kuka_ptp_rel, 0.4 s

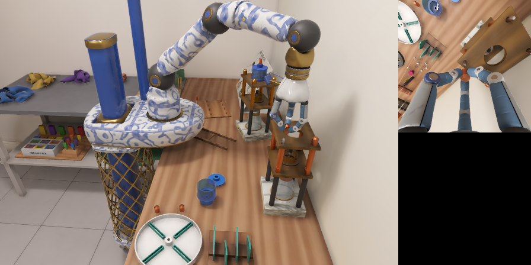R joints 19 41 -38 62 23 84 -63, 491 -352 355, 0 -2 -100, 98 19 -1, 12, tips 0 -13 146, 13 7 147, -12 8 146. Torso joints 586. Base. Camera 287 -1049 762, -6 85 -53, 100 7 -1

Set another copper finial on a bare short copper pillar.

PTP_REL {A1 0.40, A2 0.39, A3 0.97, A4 3.02, A5 0.91, A6 -2.29, A7 -0.98}
GRIP(0.0)
